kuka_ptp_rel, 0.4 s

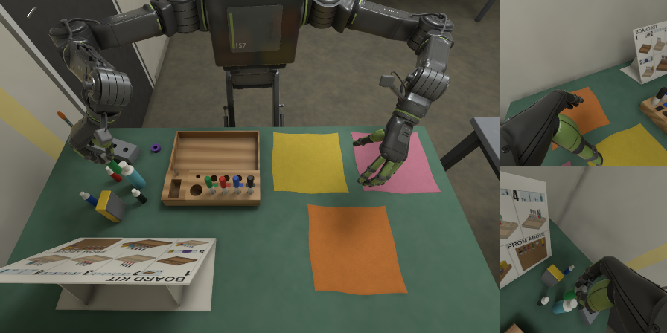R joints 99 58 -88 98 59 -115 109, 493 -410 232, 0 -3 -100, 18 -98 3, 6, tips 15 35 124, 24 55 125, 6 57 125, -10 43 56, -22 42 51. L joints 77 69 -70 102 -88 54 -147, 522 256 203, -5 -46 -89, -99 12 0, 96, tips 15 12 123, 21 -106 124, 4 -106 125, -13 -107 122, -28 -104 102. Torso joints 394. Base. Camera 858 -33 760, -51 0 -86, 4 100 -2

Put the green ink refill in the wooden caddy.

R: PTP_REL {A1 11.81, A2 -9.85, A3 -16.26, A4 5.73, A5 15.98, A6 -0.11, A7 22.02}
R: GRIP(0.0)
L: PTP_REL {A1 -0.48, A2 -0.01, A3 -0.20, A4 -0.02, A5 -0.22, A6 -0.57, A7 -0.11}
SET_torso({t1 4.2})
